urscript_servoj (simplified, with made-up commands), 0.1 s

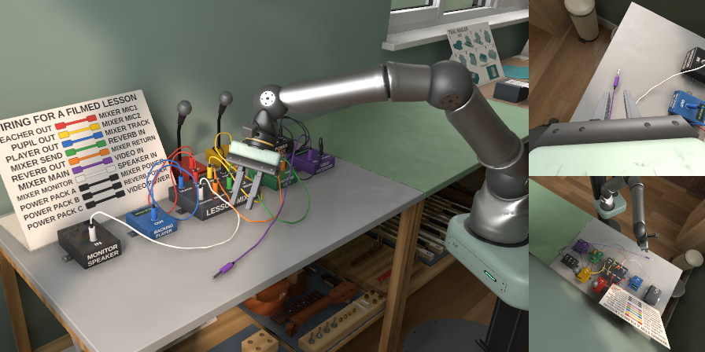R joints -15 43 -43 72 59 66 86, 727 -18 147, 38 34 -86, 81 -57 13, 24. Torso joints 331. Base. Camera 994 938 687, -28 -86 -43, -95 30 3
servoj([-0.2689, 0.7520, -0.7456, 1.2628, 1.0383, 1.1585, 1.4992])
rq_move(199)
set_torso([0.331])
set_base([0.000, 0.000, 0.0000])

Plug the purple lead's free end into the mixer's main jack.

servoj([-0.2514, 0.7289, -0.6936, 1.3845, 1.1540, 1.0610, 1.4471])
set_base([0.000, 0.000, -0.0004])
